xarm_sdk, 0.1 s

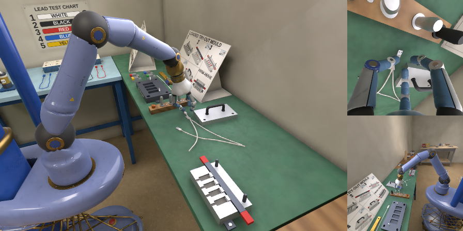R 524 253 36, 26 5 -96, 96 10 27, 28, tips 0 -22 147, 19 11 146, -19 11 147. Base. Camera 386 -556 532, 7 83 -55, 99 -11 -4
arm.set_servo_cartesian([524.3, 253.0, 36.1, 164.4, -1.3, 96.0])
arm.set_gripper_position(168)
arm.move_thumb(0.0, -22.2, 146.6)
arm.move_index(18.8, 10.9, 146.5)
arm.move_middle(-19.2, 10.7, 146.6)
base.move(0.0, 0.0, 0.0)

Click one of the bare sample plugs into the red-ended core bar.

arm.set_servo_cartesian([526.3, 252.5, 36.4, 156.6, -3.1, 93.8])
arm.move_thumb(0.0, -22.5, 146.9)
arm.move_index(18.8, 11.0, 146.4)
arm.move_middle(-19.4, 10.7, 147.1)
base.move(-0.1, 0.0, 0.0)
